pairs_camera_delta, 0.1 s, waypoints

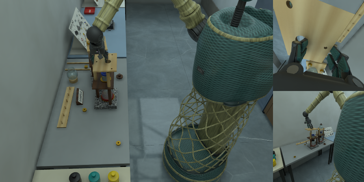R -226 -195 1412, -4 43 90, -100 2 -5, 69. Base. Camera 1972, 2 -72 -69

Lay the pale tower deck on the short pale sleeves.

position x=-20 y=-14 z=+14 grip=-15 | base forward=+0 left=+0 turn_left=+0.0
